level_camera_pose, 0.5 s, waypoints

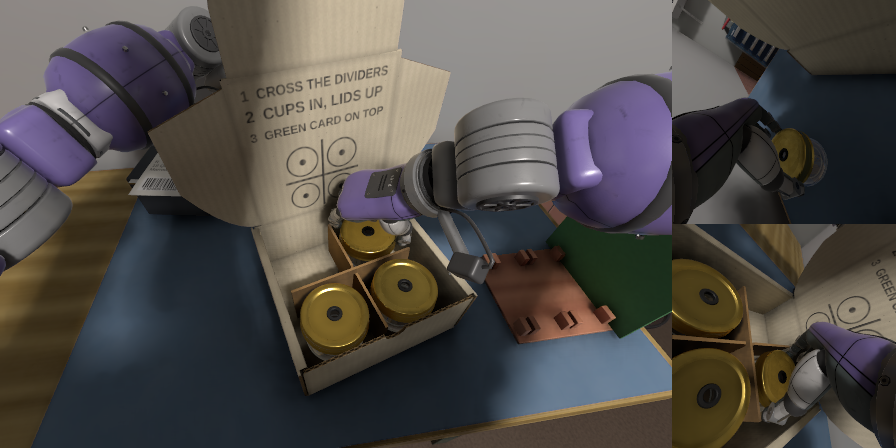R 48 329 281, 12 93 34, -95 0 33, 55, tips 16 1 124, 15 96 125, 6 45 63, -10 43 56. L -78 333 468, 2 97 26, -100 0 7, 50, tips 15 -3 125, 15 -93 126, 6 -44 65, -10 -41 57. Base. Camera 397, 0 75 67, 100 0 0
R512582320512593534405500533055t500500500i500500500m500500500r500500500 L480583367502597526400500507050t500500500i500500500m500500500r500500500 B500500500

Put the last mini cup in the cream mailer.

R512578320511593534405500532058t500497500m500499511r500498509 L477573362502597526400500507036t501487500i501513500m500499497r500499499
